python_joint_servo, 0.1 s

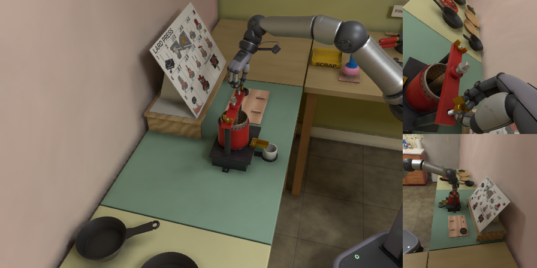R joints 148 30 -57 60 50 -74 -88, 431 -546 230, 0 0 -100, 97 26 0, 9, tips 12 28 104, 19 51 105, 5 48 105, -8 36 47. Torso joints 678. Base. Camera 1021 376 943, -33 -69 -65, -88 46 -5
arm.servo_j([2.585, 0.530, -0.991, 1.046, 0.872, -1.288, -1.533])
arm.gripper.move(0.009)
arm.move_thumb(0.012, 0.028, 0.104)
arm.move_index(0.019, 0.051, 0.105)
arm.move_middle(0.005, 0.048, 0.105)
arm.move_ring(-0.008, 0.036, 0.047)
torso.move(0.678)
base.move(0.000, 0.000, 0.000)

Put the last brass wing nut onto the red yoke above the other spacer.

arm.servo_j([2.582, 0.536, -0.985, 1.063, 0.873, -1.271, -1.550])
arm.gripper.move(0.000)
arm.move_thumb(0.013, 0.041, 0.100)
arm.move_index(0.018, 0.044, 0.103)
arm.move_middle(0.005, 0.043, 0.102)
